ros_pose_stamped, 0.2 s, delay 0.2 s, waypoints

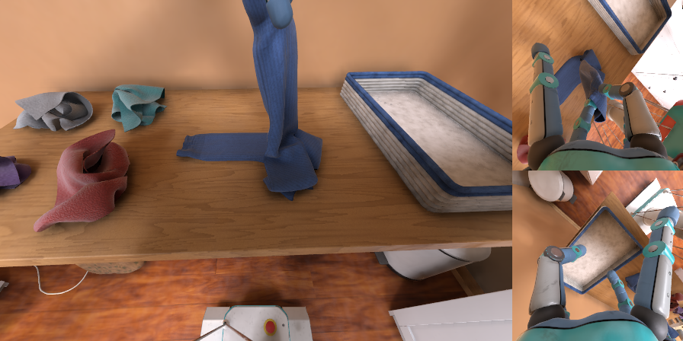R 355 -411 232, 1 0 -100, -1 100 0, 47, tips 0 -30 123, 92 0 112, 0 30 123, -96 0 109. L 401 -16 211, 0 -47 -88, 2 -88 47, 0, tips 0 11 121, 83 0 119, 0 -1 124, -75 0 122. Base. Head 0 48. Camera 155 0 233, 67 0 -74, 0 -100 0
right_pose: {position: {x: 0.3553, y: -0.4111, z: 0.2323}, orientation: {x: -0.006, y: 1.000, z: 0.000, w: 0.003}}
right_gripper: {position: 0.0468}
right_thumb: {thumb_x: 0.0000, thumb_y: -0.0304, thumb_z: 0.1232}
right_index: {index_x: 0.0919, index_y: 0.0000, index_z: 0.1123}
right_middle: {middle_x: 0.0000, middle_y: 0.0298, middle_z: 0.1234}
right_ring: {ring_x: -0.0957, ring_y: 0.0000, ring_z: 0.1091}
left_pose: {position: {x: 0.4008, y: -0.0161, z: 0.2114}, orientation: {x: 0.971, y: 0.007, z: -0.003, w: 0.240}}
left_gripper: {position: 0.0000}
left_thumb: {thumb_x: 0.0000, thumb_y: 0.0115, thumb_z: 0.1214}
left_index: {index_x: 0.0826, index_y: 0.0000, index_z: 0.1191}
left_middle: {middle_x: 0.0000, middle_y: -0.0011, middle_z: 0.1244}
left_ring: {ring_x: -0.0750, ring_y: 0.0000, ring_z: 0.1219}
base: {forward: 0.0000, left: 0.0000, turn_left: 0.000}
head: {pan: 0.001, tilt: 0.838}

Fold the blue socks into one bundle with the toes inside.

right_pose: {position: {x: 0.3551, y: -0.4111, z: 0.2321}, orientation: {x: -0.002, y: 1.000, z: 0.000, w: 0.003}}
right_gripper: {position: 0.0467}
right_thumb: {thumb_x: 0.0000, thumb_y: -0.0302, thumb_z: 0.1231}
right_index: {index_x: 0.0959, index_y: 0.0000, index_z: 0.1084}
right_ring: {ring_x: -0.0955, ring_y: 0.0000, ring_z: 0.1092}
left_pose: {position: {x: 0.4100, y: 0.0142, z: 0.1679}, orientation: {x: 0.983, y: 0.011, z: -0.003, w: 0.185}}
left_thumb: {thumb_x: 0.0000, thumb_y: -0.0197, thumb_z: 0.0949}
left_index: {index_x: 0.0843, index_y: 0.0000, index_z: 0.1180}
left_middle: {middle_x: 0.0000, middle_y: 0.0415, middle_z: 0.0700}
left_ring: {ring_x: -0.0751, ring_y: 0.0000, ring_z: 0.1218}
base: {forward: 0.0005, left: 0.0000, turn_left: 0.000}
head: {pan: 0.002, tilt: 0.838}
